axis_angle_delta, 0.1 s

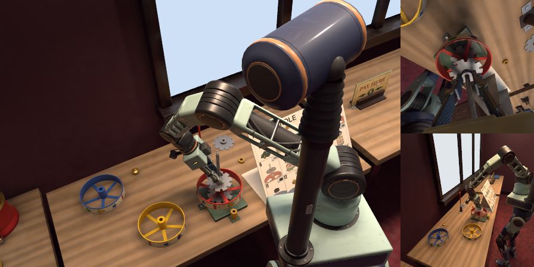R 325 278 130, -3 -47 -88, 100 -8 1, 27. Base. Camera -551 376 1166, 73 -4 -68, -13 -99 -7

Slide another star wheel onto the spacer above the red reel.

rotation: -0.59 0.81 -0.01 0.5; gripper: 4.2
base: 0.0 0.0 0.0
